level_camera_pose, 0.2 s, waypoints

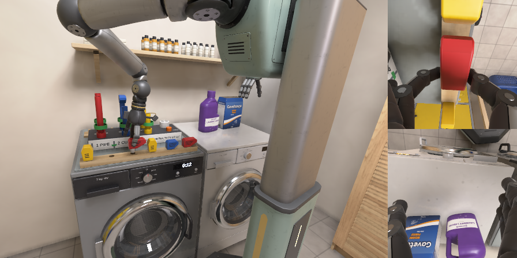R 337 107 1054, 1 100 0, -80 0 -60, 126, tips 0 -75 145, 23 74 147, 0 74 147, -23 74 147. L -252 316 766, -16 98 -8, 45 0 -89, 27, tips 0 25 144, 23 -87 140, 0 -20 146, -23 -87 141. Base. Camera 409, 2 30 95, 100 -6 0
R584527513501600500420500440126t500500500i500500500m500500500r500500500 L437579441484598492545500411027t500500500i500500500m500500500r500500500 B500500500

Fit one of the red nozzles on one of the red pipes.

R584527513500600500420500440126 L435571441485599493544500410013t500475490i500507504m500536481r500503502
